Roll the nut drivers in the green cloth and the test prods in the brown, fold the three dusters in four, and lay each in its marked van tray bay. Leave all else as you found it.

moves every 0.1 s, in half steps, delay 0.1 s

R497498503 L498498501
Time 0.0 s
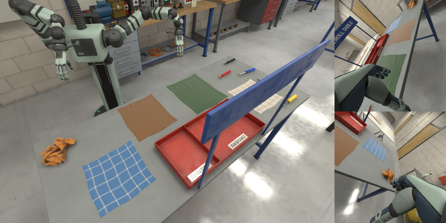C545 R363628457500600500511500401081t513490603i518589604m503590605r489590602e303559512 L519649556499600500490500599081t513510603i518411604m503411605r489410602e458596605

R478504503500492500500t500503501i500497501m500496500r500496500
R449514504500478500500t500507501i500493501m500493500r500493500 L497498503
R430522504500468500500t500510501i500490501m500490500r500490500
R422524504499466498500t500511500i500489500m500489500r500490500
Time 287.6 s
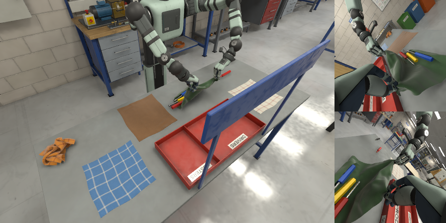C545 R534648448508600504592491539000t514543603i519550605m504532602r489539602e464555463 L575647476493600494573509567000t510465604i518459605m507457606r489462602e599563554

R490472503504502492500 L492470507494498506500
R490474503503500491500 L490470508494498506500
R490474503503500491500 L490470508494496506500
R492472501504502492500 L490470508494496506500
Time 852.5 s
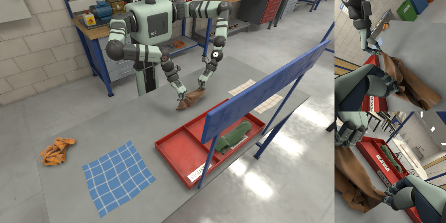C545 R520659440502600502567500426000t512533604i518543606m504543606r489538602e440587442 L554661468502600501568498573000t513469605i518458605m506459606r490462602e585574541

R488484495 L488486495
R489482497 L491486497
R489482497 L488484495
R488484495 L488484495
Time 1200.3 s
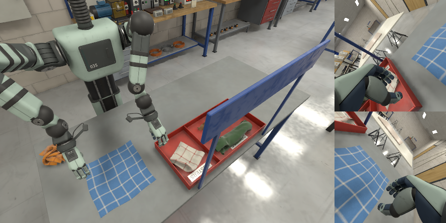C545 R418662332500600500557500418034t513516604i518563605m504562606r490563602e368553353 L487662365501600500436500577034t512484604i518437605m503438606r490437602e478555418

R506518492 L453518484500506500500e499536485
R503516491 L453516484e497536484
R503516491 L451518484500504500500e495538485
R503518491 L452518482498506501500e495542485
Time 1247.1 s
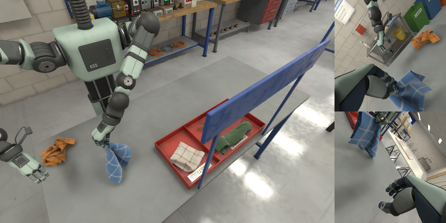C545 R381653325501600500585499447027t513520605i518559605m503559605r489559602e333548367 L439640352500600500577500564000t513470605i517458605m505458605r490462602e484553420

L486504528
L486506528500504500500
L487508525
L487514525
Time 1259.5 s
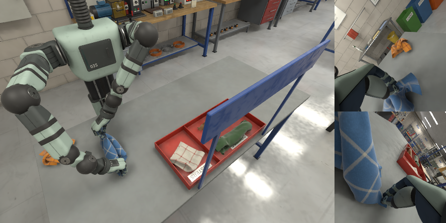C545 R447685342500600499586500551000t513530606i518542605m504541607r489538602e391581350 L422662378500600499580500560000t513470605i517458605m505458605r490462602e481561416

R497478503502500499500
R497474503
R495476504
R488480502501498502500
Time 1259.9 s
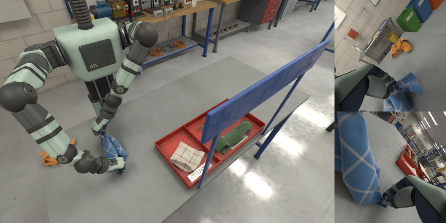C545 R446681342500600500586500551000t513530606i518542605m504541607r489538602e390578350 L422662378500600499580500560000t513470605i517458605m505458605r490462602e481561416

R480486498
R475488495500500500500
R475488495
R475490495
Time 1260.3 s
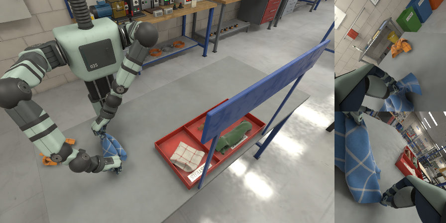C545 R442678341500600500586500552000t513530606i518542605m504541607r489538602e388574349 L422662378500600499580500560000t513470605i517458605m505458605r490462602e481561416

R475490495
R473490496
R476490497
R475488495
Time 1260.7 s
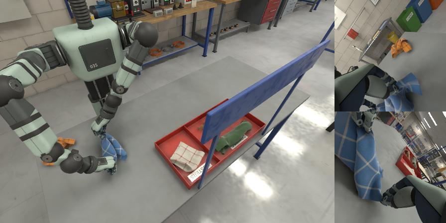C545 R436676340500600500586500552000t513530606i518542605m504541607r489538602e383571349 L422662378500600499580500560000t513470605i517458605m505458605r490462602e481561416

R473488496
R474494498
R474498498
R474498498
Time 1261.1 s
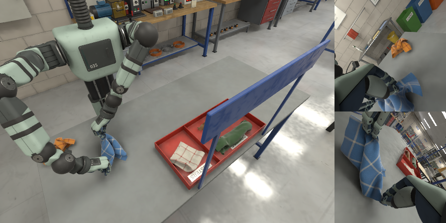C545 R431675338500600500586500552000t513530606i518542605m504541607r489538602e380570349 L422662378500600499580500560000t513470605i517458605m505458605r490462602e481561416

R475498500
R473498500
R472498499
R475498500
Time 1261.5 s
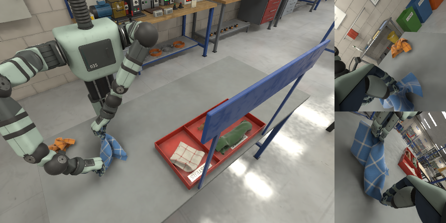C545 R425675337500600500586500552000t513530606i518542605m504541607r489538602e377569348 L422662378500600499580500560000t513470605i517458605m505458605r490462602e481561416

R473498500
R472498499
R474498498
R474498498
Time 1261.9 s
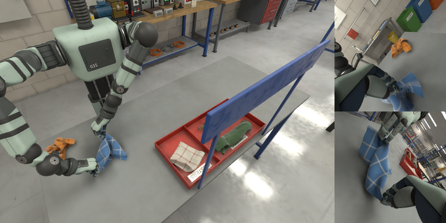C545 R419675336500600500586500552000t513530606i518542605m504541607r489538602e373568348 L422662378500600499580500560000t513470605i517458605m505458605r490462602e481561416

R475498500
R484498503
hold
hold
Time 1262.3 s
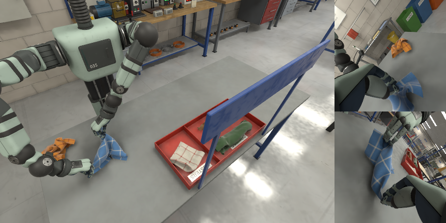C545 R414675336500600500586500552000t513530606i518542605m504541607r489538602e371567348 L422662378500600499580500560000t513470605i517458605m505458605r490462602e481561416

hold
Lt503474488i499513494m499505497r500498500
R501498502 Lt501490495i500498499m499494499r499491501
Lt500509499i501483500m499485500r498478501
Lt500517500i501479500m499482501r500478501
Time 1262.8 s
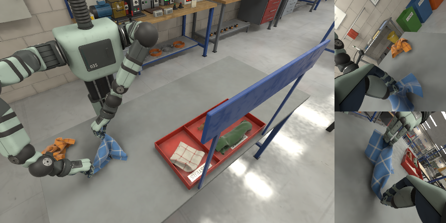C545 R414675336500600500586500552000t513530606i518542605m504541607r489538602e371567348 L422662378500600499580500560000t513468604i517456605m504455605r489457603e481561416

Lt500521501i501481500m499486501r500485500
Lt500512501i500489500m500489500r501493499
Li500496500m500495500r501495499
Lm500497500
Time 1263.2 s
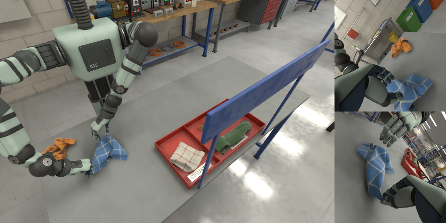C545 R414675336500600500586500552000t513530606i518542605m504541607r489538602e371567348 L422662378500600499580500560037t513486605i518436605m503437605r489438603e481561416

hold
hold
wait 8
L510492497500498500500
L520484491500496500500
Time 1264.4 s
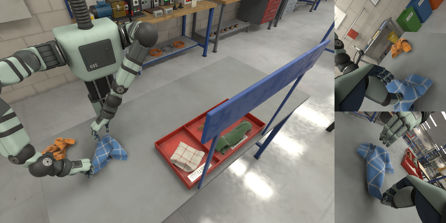C545 R414675336500600500586500552000t513530606i518542605m504541607r489538602e371567348 L422662378500600499580500560038t513486605i518435605m503436605r490435603e481561416

L524480490502494499500
L525482492502494499500
L525492488500494500500
L530502484500494500500
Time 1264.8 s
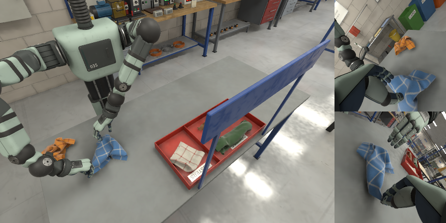C545 R414675336500600500586500552000t513530606i518542605m504541607r489538602e371567348 L428659375500600500577500564038t513486605i518435605m503436605r490435603e484558419

L530508482500494500500
L532508481500494500500
L530506482498494501500
L532506481498492501500
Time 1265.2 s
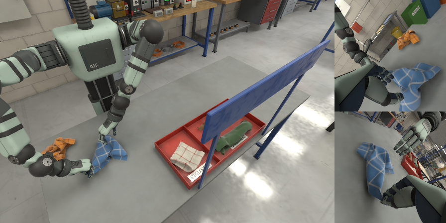C545 R414675336500600500586500552000t513530606i518542605m504541607r489538602e371567348 L435660370500600500574500568038t513486605i518435605m503436605r490435603e487560419

L532508483500492500500
L530510484500494500500
L528516483500494500500
L526524483500494500500
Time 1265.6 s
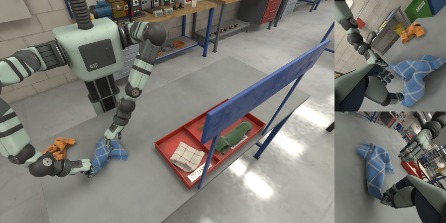C545 R414675336500600500586500552000t513530606i518542605m504541607r489538602e371567348 L441663366500600500570500571038t513486605i518435605m503436605r490435603e489562419

L524530482
L524530482500496500500
L526530483500494500500
L523526486
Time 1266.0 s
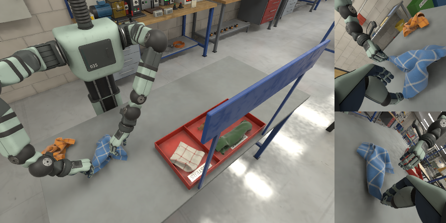C545 R414675336500600500586500552000t513530606i518541605m504541607r489538602e371567348 L447670361500600501567499574038t513486605i518435605m503436605r490435603e490569418

L514516491497498499500
hold
hold
hold
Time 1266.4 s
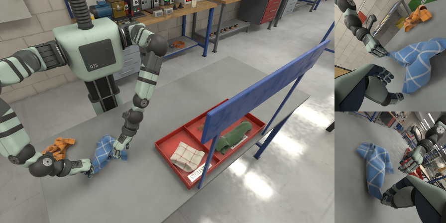C545 R414675336500600500586500552000t513530606i518541605m504541607r489538602e371567348 L449672360500600500567500574038t513486605i518435605m503436605r490435603e490571417

L501498504
L501500504
L499510504500506500500
L497520505501514502500
L497526505501516502500
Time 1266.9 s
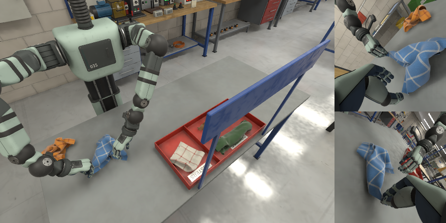C545 R414675336500600500586500552000t513530606i518541605m504541607r489538602e371567348 L449673360500600500568500573038t513486605i518435605m503436605r490435603e490572417

L499526504500514500500
L499526504500512500500
L497528503500508500500
L499530503
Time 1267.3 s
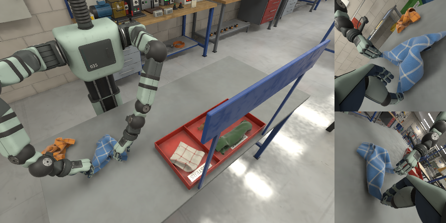C545 R414675336500600500586500552000t513530606i518541605m504541607r489538602e371567348 L448679360500600501576500565038t513486605i518435605m503436605r490435603e489578416

L499526504500504500500
L501514504
hold
hold
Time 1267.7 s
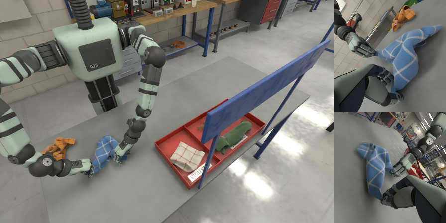C545 R414675336500600500586500552000t513530606i518541605m504541607r489538602e371567348 L448685361500600501578499563038t513486605i518435605m503436605r490435603e488583415

hold
L499500504
L499502503
L501504502
L501504504
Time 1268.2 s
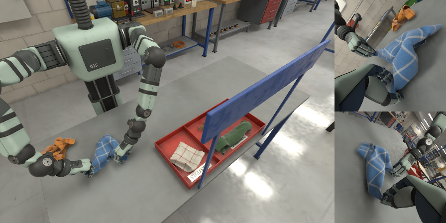C545 R414675336500600500586500552000t513530606i518541605m504541607r489538602e371567348 L448685360500600501578499563038t513486605i518435605m503436605r490435603e488583415

L499504504
L501506504
L501506504
hold
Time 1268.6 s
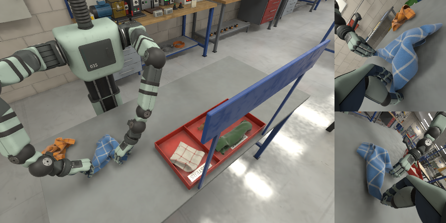C545 R414675336500600500586500552000t513530606i518541605m504541607r489538602e371567348 L448686360500600501578500563038t513487605i518436605m503436605r490435603e488584415

Lt500499500
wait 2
Lt500499499
Lt500497500i500501501m500502500r500502500
Lt500494500i500505500m500505500r500505500
L501504504m500505500r500506500
Lt500495500i500506500m500505500r500506500
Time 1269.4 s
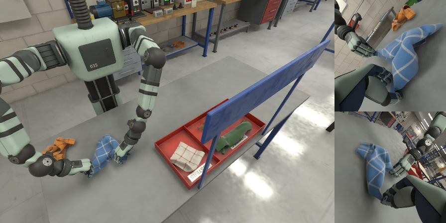C545 R414675336500600500586500552000t513530606i518541605m504541607r489538602e371568348 L448686360499600500578500563032t513483605i518437606m503438605r490438603e488584415

Lt500496500m500505500r500506500
Lt500496500i500505500m500505500r500506500
Lt500495500i500506500m500505500r500506500
L504504505t500495500i500506500m500505500r500506500
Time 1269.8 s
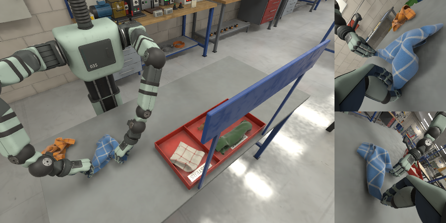C545 R414675336500600500586500552000t513530606i518541605m504541607r489538602e371567348 L448686360499600500578500563024t513479605i518441606m503444605r490444603e488584415

Lt500495500i500506500m500506500r500506500
Lt500495500i500506500m500506500r500506499
Lt500495500i500506500m500506500r500506499
L504504505499500498500t500495500i500506500m500506500r500506500
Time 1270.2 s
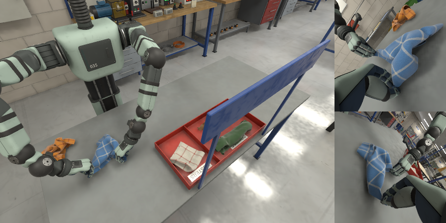C545 R414675336500600500586500552000t513530606i518541605m504541607r489538602e371567348 L448686360499600501578500563010t513473605i518448606m503451606r490452602e488584415

Lt500494500i500506500m500506500
Lt499494500i500506500m500506500r500505500
Lt499494499i500507499m500506499r500506500
Lt500493499i500508498m500505499
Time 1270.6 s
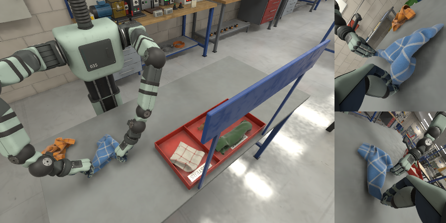C545 R414675336500600500586500552000t513530606i518541605m504541607r489538602e371567348 L448685360500600500578500563000t513468605i518454606m503457606r490457602e488584415

Lt500492499i500504499m500504499
Lt501487496i499508497m501504498
Lt502476490i498515494m501508496
Lt504468483i497521490m501511494
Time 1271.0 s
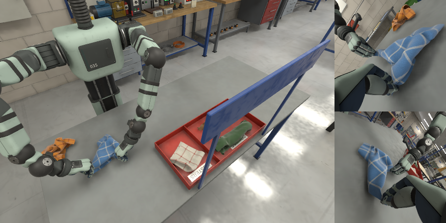C545 R414675336500600500586500552000t513530606i518541605m504541607r489538602e371567348 L448685360500600500578500563000t513467606i518455606m503459606r490462603e488584415

hold
hold
hold
hold
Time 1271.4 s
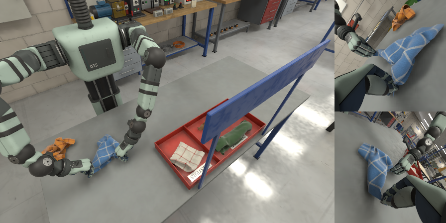C545 R414675336500600500586500552000t513530606i518541605m504541607r489538602e371567348 L448685360500600500578500563000t514466605i519455606m505462605r490462602e488584415

L499504504
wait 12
L502492506
L504480505
L506474504
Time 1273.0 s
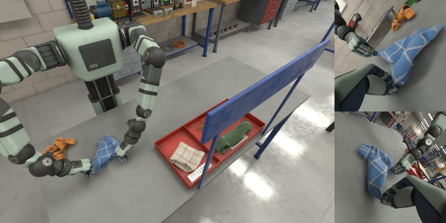C545 R414675336500600500586500552000t513530606i518541605m504541607r489538602e371567348 L448685361500600500578500563000t513466605i519455606m505464604r490462602e488583415

L506472504m500505497
L508474506
L510478505
L510480505
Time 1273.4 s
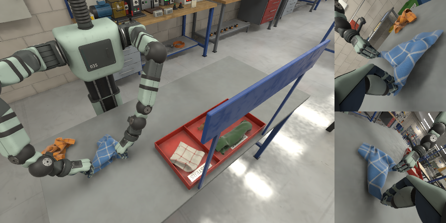C545 R414675336500600500586500552000t513530606i518541605m504541607r489538602e371567348 L450679361500600500578500563000t512464605i519455606m504467603r490462602e489578416

L512480505
L513480506
L511480507
L506488506
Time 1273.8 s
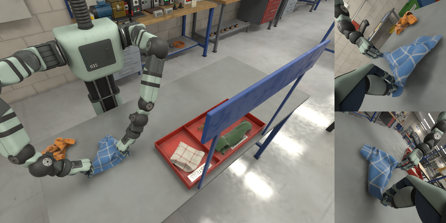C545 R414675336500600500586500552000t513530606i518541605m504541607r489538602e371567348 L452675362500600500577500563000t512464605i519455606m504467603r490462602e491574417

hold
L501498502
hold
hold
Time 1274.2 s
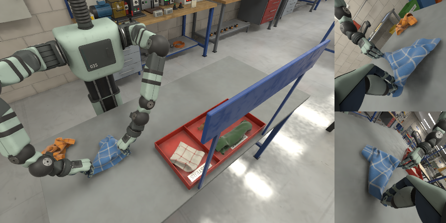C545 R414675336500600500586500552000t513530606i518541605m504541607r489538602e371567348 L453674362500600500578500563000t512464605i519455606m504467603r490462602e492573418

hold
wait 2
R497486503 L502486508
R495472504500502500500 L504474511
R495466504 L506468513500498500500
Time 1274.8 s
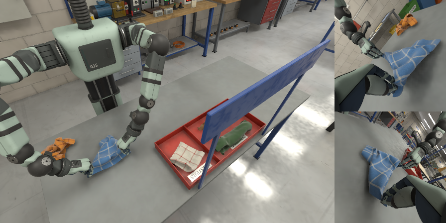C545 R414672336500600501586500551000t513530606i518541605m504541607r489538602e370565349 L453671363500600500578500563000t512464605i519455606m504467603r490462602e492570419

R495466504500502500500 L504468513
R495466504500504500500e483478507 L504470513500498500500
R495466504e484476509 L506470511
R495466504500502500500e489476510 L506468511498498501500
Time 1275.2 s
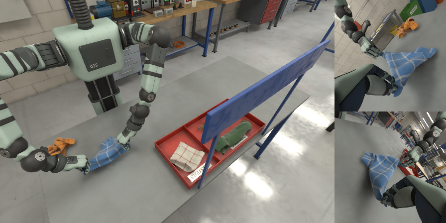C545 R413666336500600500587500550000t513530606i518541605m504541607r489538602e367560350 L454666365500600500577500564000t512464605i519455606m504467603r490462602e493565421

R495468504498502501500e490478509 L504468513498498501500
R496466506498502501500 L504468511497496499500
R497464505497504499500 L502466508
R496464506 L499464509497498499500
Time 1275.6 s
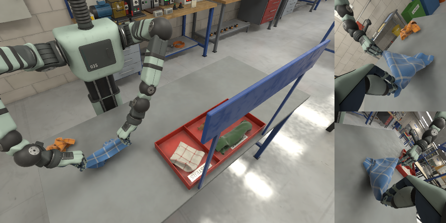C545 R412657336501600499588500548000t513530606i518541605m504541607r489538602e364553354 L455658366501600499575500566000t512464605i520455607m504467603r490462602e494557424

R496466506497502499500 L499464509497498499500
R496464506497502497500 L500464506497496497500
R496464506497504497500 L500466506497496497500
R497464505497504497500 L501466508497498499500
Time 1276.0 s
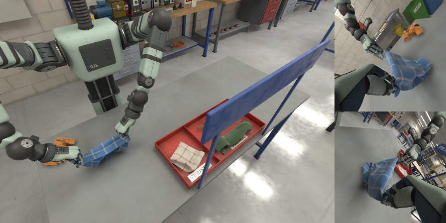C545 R411651337502600497589499546000t513530606i518541605m504541607r489538602e361548356 L454651367502600497574501568000t512464605i520455607m504467603r490462602e494552427

R495466504496502499500 L501464508497498499500
R496464506496502499500 L501464508497496497500
R497464505497504499500 L501464508495496497500t504472485e504478518
R496464506497504499500 L501464508
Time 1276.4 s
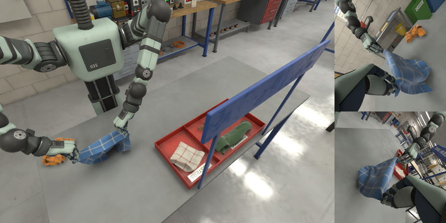C545 R410643337504600494590499544000t513530606i518542605m504541607r489538602e357541361 L454643368504600494572501570000t512463605i520454607m504467603r490462602e493545432

R496464506497502497500 L502466508497498499500
R498466501497502497500 L504468505497498497500
R501468497497502499500 L503468503497498497500
R501468497496502499500 L504468501497498499500
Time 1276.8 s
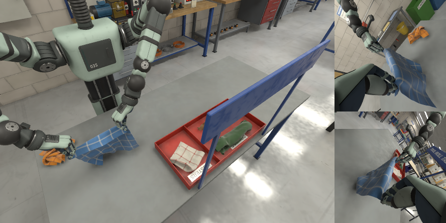C545 R409636337505600492591498542000t513530606i518542605m504541607r489538602e355538364 L455636369505600492571502571000t512463604i520454607m504467603r490462602e493541435

R501468497 L506470498497498499500
R504468499497500497500 L506470498495498497500
R503468497497502497500 L506468500
R501468497496502499500 L504468501497500499500
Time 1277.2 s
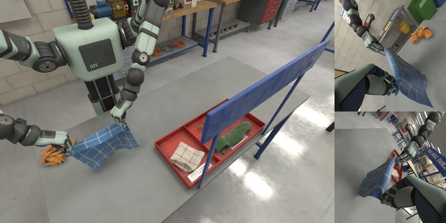C545 R410630336507599490591498541000t513530606i518542605m504541607r489538602e353535368 L455630368507599489570503572000t512463604i520454607m504467603r490462602e492537438

R501468497496502499500 L504468501497500499500
R501468497 L506468500497498497500
R501468497497500497500 L506470498497498497500
R501468496495502497500 L504470499497498497500
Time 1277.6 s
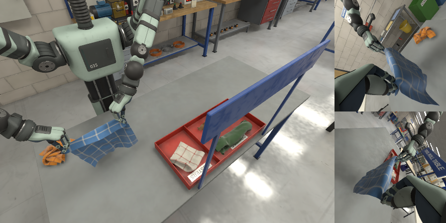C545 R411623335508599488592497540000t513530606i518542605m504541607r489538602e352532371 L456623367508599487569503572000t512463604i520454607m504467603r490462602e491533441

R501470497 L504470501497498499500
R502482499 L505480503497500499500
hold
hold
